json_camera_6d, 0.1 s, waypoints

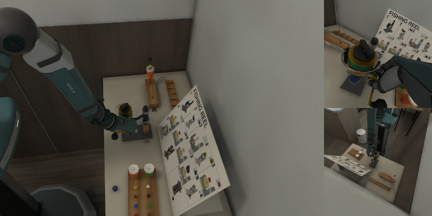R -146 96 1038, -13 41 90, 99 7 11, 7, tips 24 34 124, 21 61 126, 5 51 122. Base. Camera 973, 4 -63 -77
{"arm": {"position": [-0.146, 0.096, 1.038], "rotation": [0.018, -0.910, 0.415, 0.992, 0.068, 0.108], "gripper": 0.007, "thumb": [0.024, 0.034, 0.124], "index": [0.021, 0.061, 0.126], "middle": [0.005, 0.051, 0.122]}, "base": [0.000, 0.000, 0.000]}

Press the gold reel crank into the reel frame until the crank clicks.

{"arm": {"position": [-0.146, 0.096, 1.041], "rotation": [0.029, -0.908, 0.418, 0.992, 0.078, 0.100], "gripper": 0.000, "thumb": [0.024, 0.053, 0.117], "index": [0.020, 0.044, 0.120], "middle": [0.005, 0.050, 0.122]}, "base": [0.000, 0.000, -0.001]}
